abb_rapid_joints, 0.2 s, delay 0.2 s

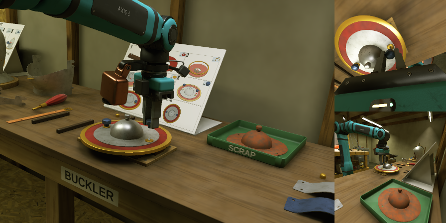R joints -26 -9 111 0 78 -156, 512 218 88, 0 0 -100, 3 -100 0, 23. Camera 58 -403 342, 61 74 -28, 79 -61 7
MoveAbsJ [-25.7,-8.8,110.9,0.2,77.7,-156.0], vmax, fine, tool0;
g_MoveTo 23.3;

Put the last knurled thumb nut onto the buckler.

MoveAbsJ [-25.8,-8.6,113.4,0.2,75.1,-155.9], vmax, fine, tool0;
g_MoveTo 0.3;
